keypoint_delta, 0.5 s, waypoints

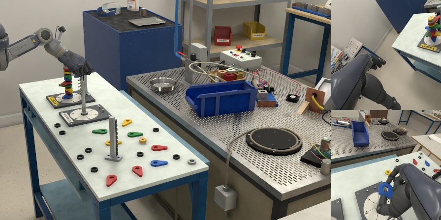R -347 688 1867, 13 91 39, 95 0 -31, 19, tips 18 23 107, 17 69 108, 6 45 64, -10 43 57, -22 41 52. L -728 544 1794, 0 100 0, 5 0 -100, 96, tips 15 12 123, 21 -106 124, 4 -106 125, -13 -107 122, -28 -104 102. Base. Camera 886, 1 41 91, 100 -2 0

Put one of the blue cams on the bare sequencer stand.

R499522498517501495488501504t500502499i501496499m500500500r500499501l500500501 L500500500 B500500500
